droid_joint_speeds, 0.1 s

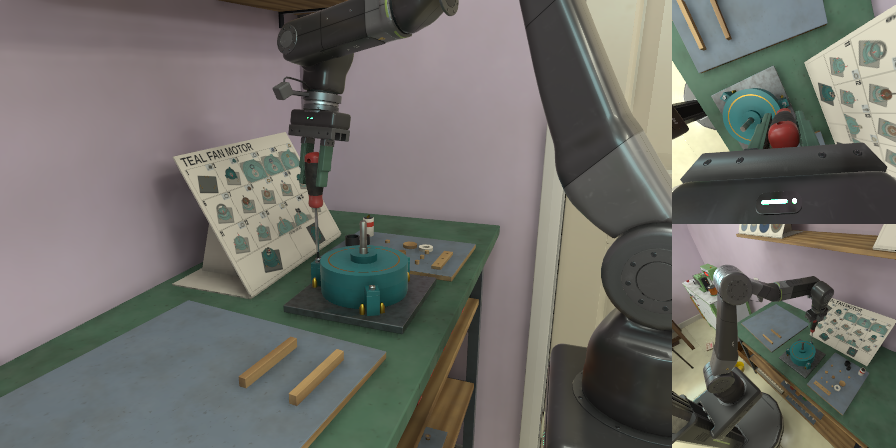R joints 16 35 64 11 79 -87, 592 -174 222, 8 18 -98, 94 -35 1, 33. Torso joints 454. Base. Camera 187 648 403, 39 -88 -28, -92 -40 -3

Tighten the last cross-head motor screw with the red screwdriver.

[-0.11, -0.17, 0.31, -0.26, -0.51, 2.35, 0.79, -0.001, 0.000, 0.000, 0.00]
